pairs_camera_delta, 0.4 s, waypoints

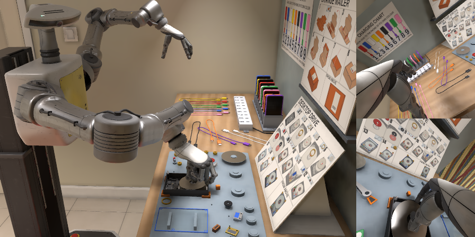R 77 213 1115, 10 93 35, 85 11 -51, 16, tips 16 28 123, 18 72 124, 7 49 68, -11 46 60. L -10 -291 1566, 3 93 38, -100 -1 9, 104, tips 9 10 133, 25 -112 135, 6 -113 135, -11 -113 131. Base. Camera 662, -2 -92 -38

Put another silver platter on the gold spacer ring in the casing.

R: position x=+0 y=+0 z=+0 grip=+3 thumb thumb_x=+0 thumb_y=-2 thumb_z=+0 index index_x=+0 index_y=+2 index_z=+0 ring ring_x=+0 ring_y=-1 ring_z=+1 | L: position x=+0 y=+0 z=+0 | base forward=+0 left=+0 turn_left=+0.0
